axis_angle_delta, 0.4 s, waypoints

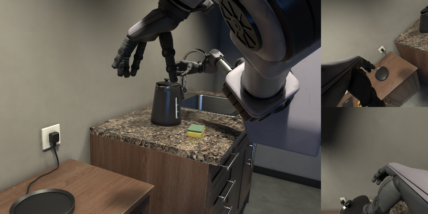R 628 -466 249, 11 92 -39, 96 -1 27, 60, tips 15 6 124, 24 80 126, 5 83 125, -11 40 66, -27 37 60. L 251 286 334, 0 0 -100, -100 0 0, 96, tips 15 12 123, 26 -105 124, 5 -106 125, -16 -106 122, -40 -102 103. Base. Camera -101 775 408, 53 -81 -24, -83 -56 5

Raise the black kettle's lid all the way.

right position: -0.6 3.5 1.4; rotation: -0.94 -0.15 0.31 17.3; gripper: 4.4; thumb: 0.0 0.7 0.0; index: 0.0 -0.7 0.0; middle: 0.0 -0.7 0.0; ring: 0.0 0.0 0.0; little: 0.0 0.1 0.1
left position: 0.0 0.0 0.0
base: 0.0 0.1 0.0
